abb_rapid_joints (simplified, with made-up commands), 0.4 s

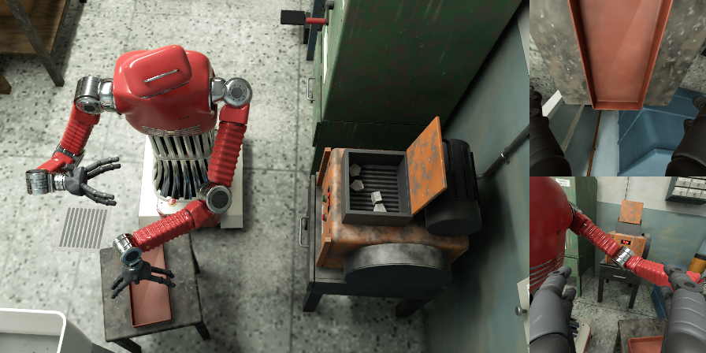R joints 25 27 19 133 -59 89 -138, 383 -162 829, -3 100 -7, 99 4 16, 126, tips 18 -74 147, 18 74 147, -18 74 147, -18 -74 147. L joints 79 -9 -61 61 30 -94 -24, 672 -91 569, 30 6 -95, -18 98 1, 126, tips 18 101 127, 18 -103 129, -18 -103 128, -18 101 129. Torso joints 154. Camera 1103 292 2332, -44 2 -90, 2 100 1
T_ROB_R: MoveAbsJ [24.8,26.9,19.1,132.7,-59.0,88.9,-138.4], v10, fine, tool0;
T_ROB_R: g_MoveTo 126.1;
T_ROB_R: Set_thumb [18.4,-73.8,146.7];
T_ROB_R: Set_index [18.4,73.6,146.7];
T_ROB_R: Set_middle [-18.4,73.6,146.7];
T_ROB_R: Set_ring [-18.4,-73.7,146.7];
T_ROB_L: MoveAbsJ [79.2,-9.1,-61.4,61.4,30.3,-94.1,-23.7], v10, fine, tool0;
T_ROB_L: g_MoveTo 126.1;
T_ROB_L: Set_thumb [18.3,100.8,127.1];
T_ROB_L: Set_index [18.4,-102.5,128.5];
T_ROB_L: Set_middle [-18.4,-102.6,128.4];
T_ROB_L: Set_ring [-18.4,101.2,129.3];
Set_torso [154.0];

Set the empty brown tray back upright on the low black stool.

Stop;
